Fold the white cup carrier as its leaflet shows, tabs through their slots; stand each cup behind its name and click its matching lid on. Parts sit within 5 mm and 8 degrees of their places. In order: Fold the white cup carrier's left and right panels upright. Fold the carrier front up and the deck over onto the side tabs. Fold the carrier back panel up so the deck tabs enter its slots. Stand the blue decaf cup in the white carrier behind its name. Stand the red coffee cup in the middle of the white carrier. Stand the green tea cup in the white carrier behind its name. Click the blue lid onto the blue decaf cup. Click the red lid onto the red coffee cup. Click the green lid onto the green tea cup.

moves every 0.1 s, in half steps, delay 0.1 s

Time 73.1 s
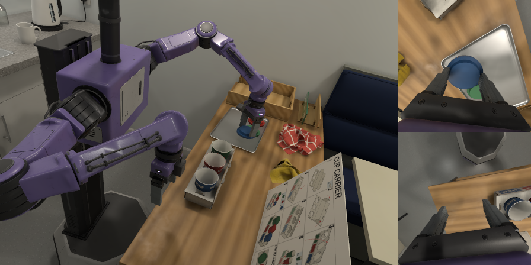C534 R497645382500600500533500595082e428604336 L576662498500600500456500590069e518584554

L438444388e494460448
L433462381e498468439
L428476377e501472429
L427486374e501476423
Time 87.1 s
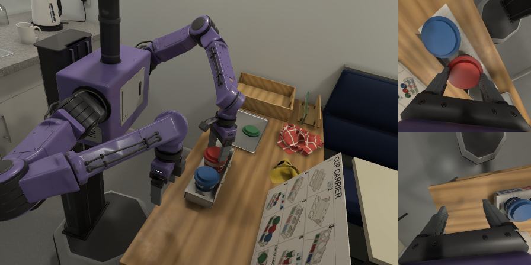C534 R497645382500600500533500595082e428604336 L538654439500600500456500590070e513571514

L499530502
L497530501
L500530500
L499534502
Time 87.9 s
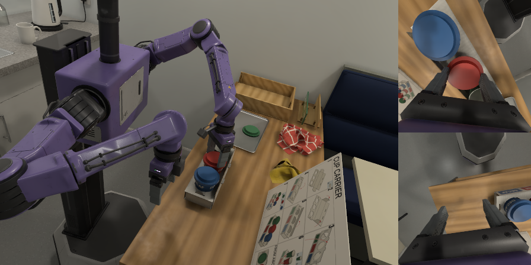C534 R496645382501600500533500595082e428604336 L538659439500600500456500590071e515573513

L500514500502500501507
L500500500500502500510
L500496500499502502509
hold
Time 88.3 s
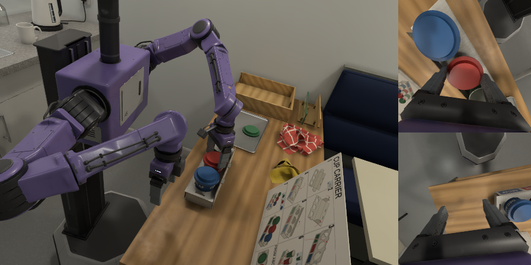C534 R497646382500600500533500595082e428604336 L538659439500600500456500590081e514573513

L499498502500500500500
L499498502
hold
hold
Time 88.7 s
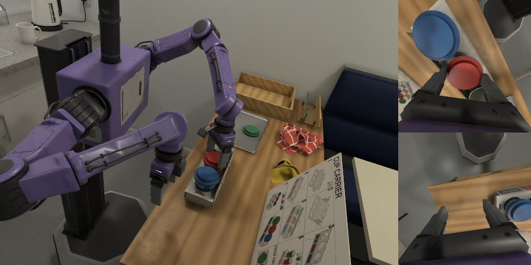C534 R497645382500600500533500595082e428604336 L538659439500600500456500590080e514572513

hold
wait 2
L507460512e497490521
L519428529e493478539
L539434563e498480565
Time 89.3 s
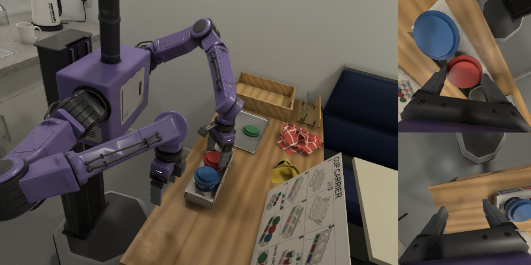C534 R497646382500600500533500595082e428604336 L538656440500600500456500590080e514572514

L556470596e506492580
L570506618e513508593
L576524628e514518595
L577530630e513524593
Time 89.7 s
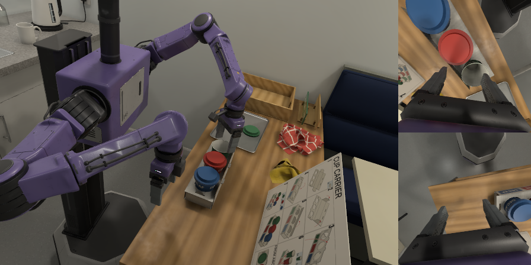C534 R497645382500600500533500595082e428604336 L547651454500600500456500590080e514570525

L577532632e510526591
L577530632e506530585
L577532632e504532580
L577532630e502536574
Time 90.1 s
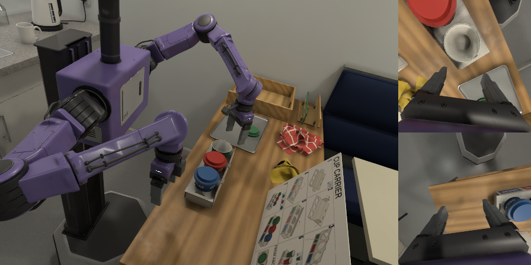C534 R497645382500600500533500595082e428604336 L559656474500600500456500590080e516574540

L577532630e500538569
L577532630e499538562
L577532632e499542557
L579530631e501542549
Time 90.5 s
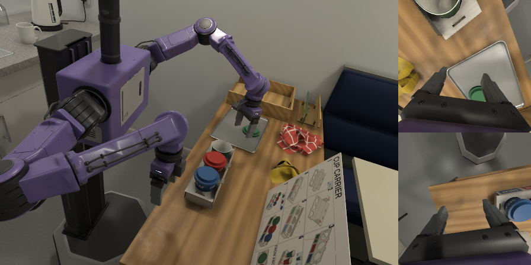C534 R497645382500600500533500595082e428604336 L572661495500600500456500590080e516580551

L578532633e502544543
L578532633e504544533
L573532626e506542525
L555522593e506534516
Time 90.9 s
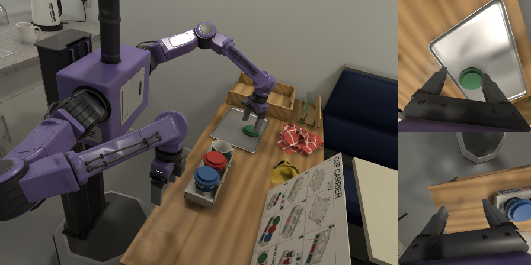C534 R497645382500600500533500595082e428604336 L584666515500600500456500590080e517586559

L533512556e505520507
L515504525
hold
hold
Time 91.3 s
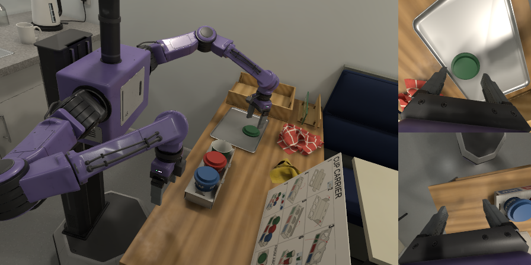C534 R497645382500600500533500595082e428604336 L590668525500600500456500590080e517591561

hold
hold
L499526502
L497548505
L497564505
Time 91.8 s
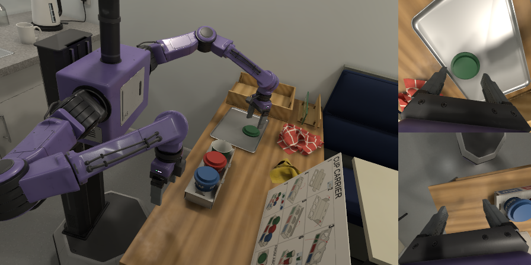C534 R497645382500600500533500595082e428604336 L590670525500600500456500590080e517591561

L498562504
L499546502
L500526500
L500512500
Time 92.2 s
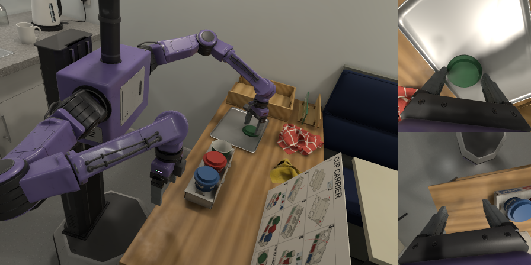C534 R497645382500600500533500595082e428604336 L589679526500600500456500590080e519594560

hold
hold
L500500500500500500497
hold
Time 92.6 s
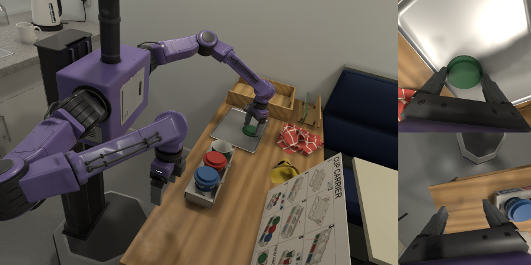C534 R497645382500600500533500595082e428604336 L589680526500600500456500590079e519595560

L500500500500500500497
hold
L500500500500500500497
hold
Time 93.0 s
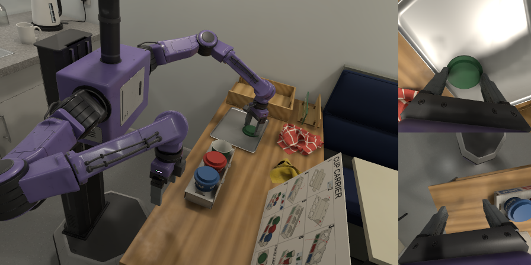C534 R497645382500600500533500595082e428604336 L590680526500600500456500590072e519595560

L500500500500500500497
hold
L500498500500500500497
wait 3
L489464486
L478432467e485466508
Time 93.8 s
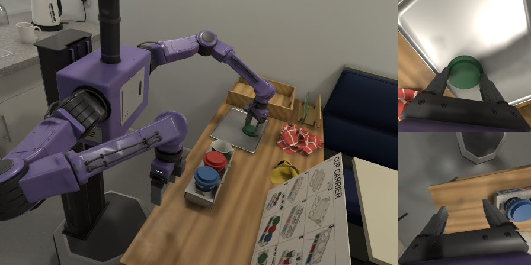C534 R497645382500600500533500595082e428604336 L589679526500600500456500590070e519595560

L460414441e482454505
L443420420
L433436404
L428448395
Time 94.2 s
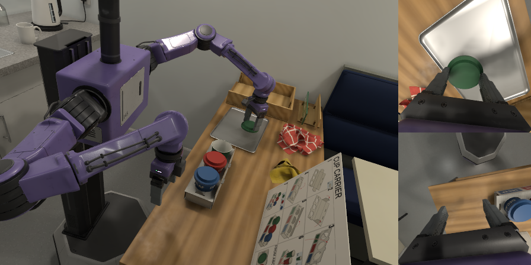C534 R497645382500600500533500595082e428604336 L583667516500600500456500590070e516589561

L425458393e493456472
L424462390e496460467
L422464390e497462461
L425464389e498462453
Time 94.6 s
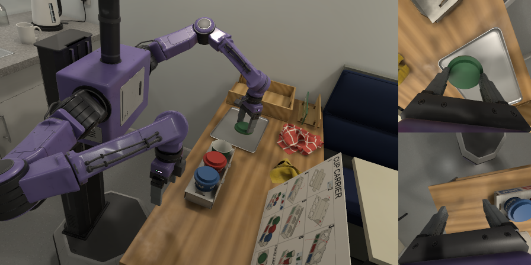C534 R497645382500600500533500595082e428604336 L572660500500600500456500590070e515581557

L422466390e496462447
L423466388e496462443
L422466390e496464438
L422466390e494464433
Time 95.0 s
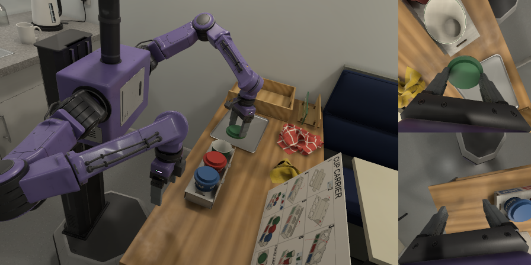C534 R497645382500600500533500595082e428604336 L560655482500600500456500590070e514575549

L422466390e493466428
L427468394e492470429
L445476420
L466486450
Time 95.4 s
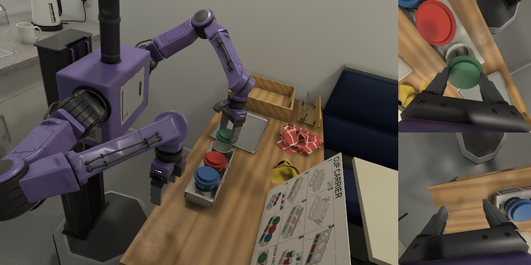C534 R497645382500600500533500595082e428604336 L548650465500600501456500590070e513569538

hold
hold
hold
hold
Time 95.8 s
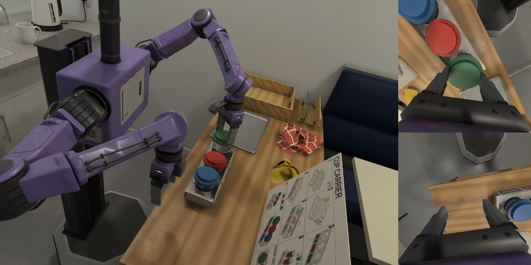C534 R497645382500600500533500595082e428604336 L545649461500600500456500590070e513568534

hold
L501524503
L503546504
L501554503
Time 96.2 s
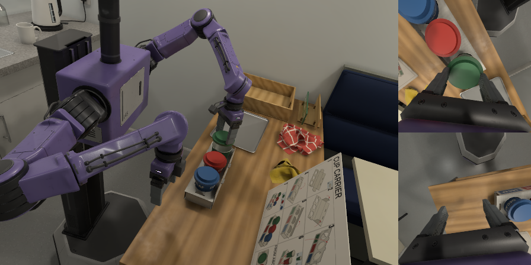C534 R497645382500600500533500595082e428604336 L545650461500600500456500590070e513568534

L501548503
L500536500
L500530500
L500530500e512516499
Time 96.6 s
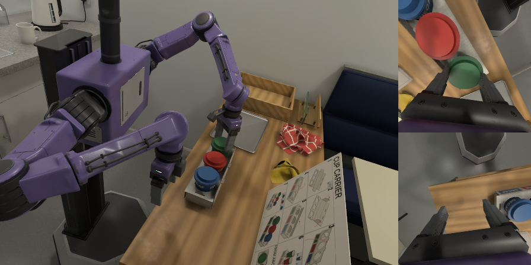C534 R497645382500600500533500595082e428604336 L545657461500600500456500590070e515570532

L500530500
L499532502
L499534502
L499530502501500503507
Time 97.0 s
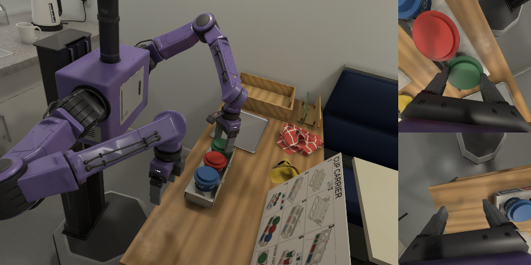C534 R496645382501600500533500595082e428604336 L545659461501600500456500590072e516572532

hold
hold
L502530501
hold
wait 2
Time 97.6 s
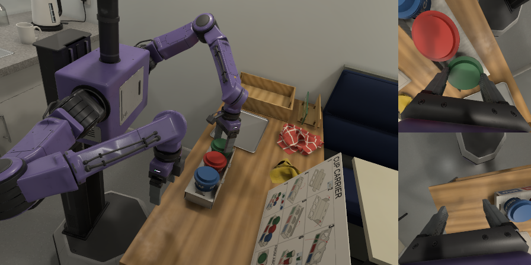C534 R496645382501600500533500595082e428604336 L545659461500600500456500590072e516572532

hold
hold
L501514503
L501500503499500502510
L501496503499500502509
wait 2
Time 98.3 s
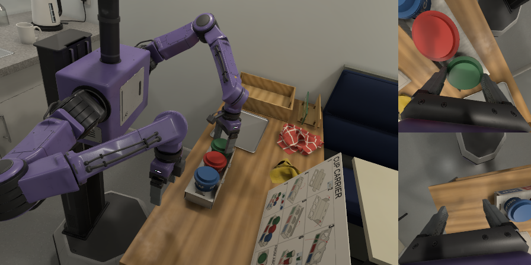C534 R497646382500600500533500595082e428604336 L545659461500600500456500590081e516571532

hold
hold
hold
hold
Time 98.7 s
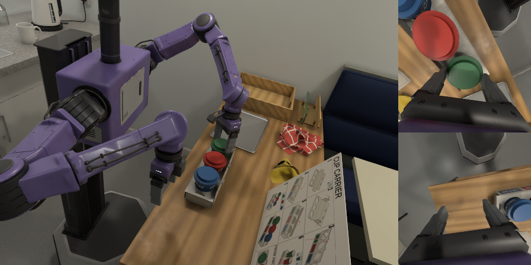C534 R497645382500600500533500595082e428604336 L545659461500600500456500590081e515571533

L501460503e490488506
L502420505e479474516
L507390519e471466528
L510382534e467466537
L518390555e467470551
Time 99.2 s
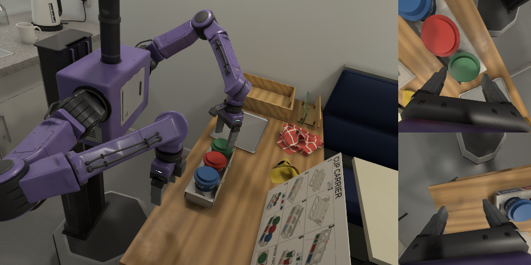C534 R497645382500600500533500595082e428604336 L546650462500600499456500590081e513568535

L522402566e468476553
L519430558502500501500e477484542
L511458536e486492524
hold
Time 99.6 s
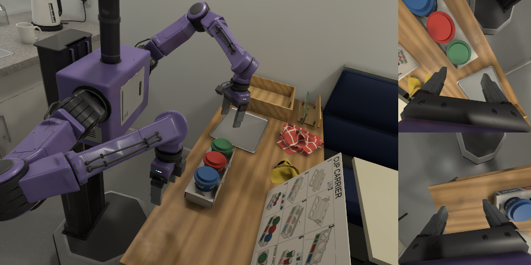C534 R497645382500600500533500595082e428604336 L549634471500600499456500590081e508564543

L502494505
hold
hold
hold
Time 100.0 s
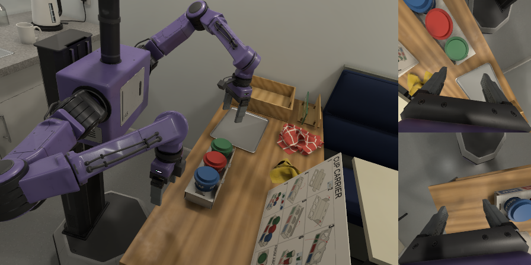C534 R497645382500600500533500595082e428604336 L549631473500600500456500590081e507564544

hold
hold
hold
hold
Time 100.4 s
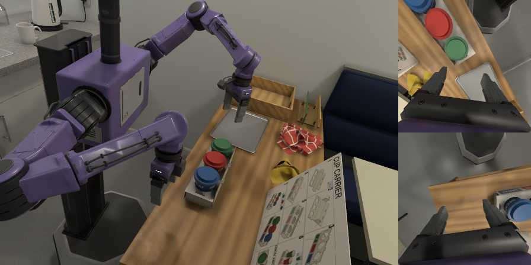C534 R497645382500600500533500595082e428604336 L549631473500600500456500590081e507564544

L500500500
hold
hold
hold
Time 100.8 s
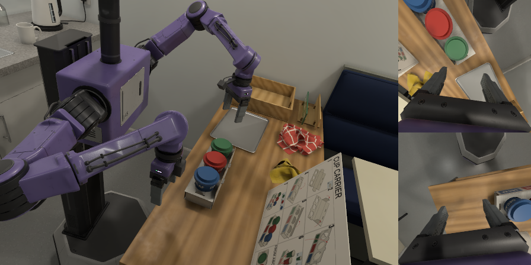C534 R497645382500600500533500595082e428604336 L549631473500600500456500590081e507564544

done
